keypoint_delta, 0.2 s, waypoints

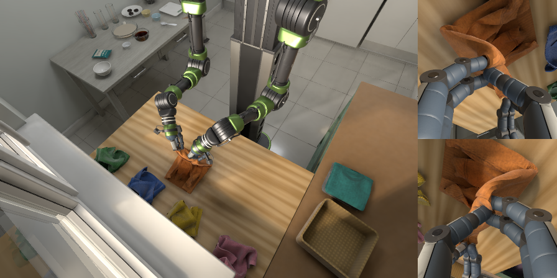R -201 889 509, 16 96 -25, 6 24 97, 0, tips 0 -4 143, 12 7 146, -12 3 145. L -115 885 454, -28 96 6, -89 -24 -39, 0, tips 0 4 142, 12 -9 145, -12 -4 144. Base. Camera 1833, -6 85 53, 100 7 0

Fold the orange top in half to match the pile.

R487511483498499494499500494t500504498i500493497m500497499 L490513481493497497493498497t500498499i500504498m500502499 B500500500
